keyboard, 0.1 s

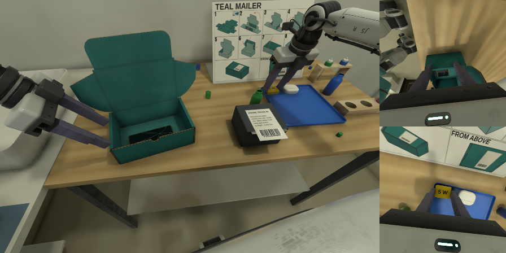R 335 372 536, -3 98 19, 99 0 17, 51. L -228 319 263, 47 86 18, -37 1 93, 70. Base. Head -17 49. Camera 401, 0 75 66, 100 0 0

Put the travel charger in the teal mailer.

R> r22 x10
